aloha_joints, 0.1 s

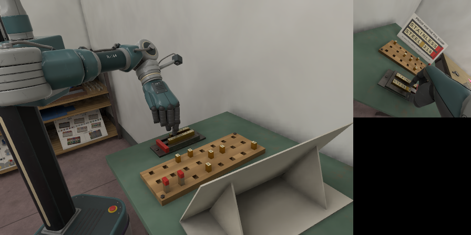R joints 98 33 -99 105 61 -104 117, 566 -119 46, 3 -3 -100, 66 -75 4, 8, tips 14 31 125, 16 64 126, 6 45 67, -10 41 61, -22 40 55. Torso joints 547. Camera 738 -672 353, -24 87 -43, 97 23 -9
[1.718, 0.583, -1.724, 1.827, 1.062, -1.807, 2.038, 0.09, 0.014, 0.031, 0.125, 0.016, 0.064, 0.126, 0.006, 0.045, 0.067, -0.010, 0.041, 0.061, -0.022, 0.040, 0.055, 0.547]

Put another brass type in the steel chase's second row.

[1.722, 0.586, -1.716, 1.752, 1.054, -1.765, 1.956, 0.09, 0.015, 0.030, 0.125, 0.015, 0.064, 0.126, 0.006, 0.043, 0.071, -0.010, 0.041, 0.064, -0.021, 0.038, 0.057, 0.547]
